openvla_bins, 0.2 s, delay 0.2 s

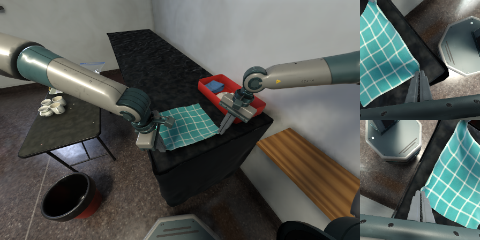R 193 50 603, -21 71 67, -68 -60 42, 2. L -72 118 537, 19 60 78, -7 80 -60, 2. Base. Head -6 46. Camera 523, 0 -69 -72

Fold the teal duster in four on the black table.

128 129 127 129 128 127 0 128 129 128 129 129 131 0 128 128 128 128 128
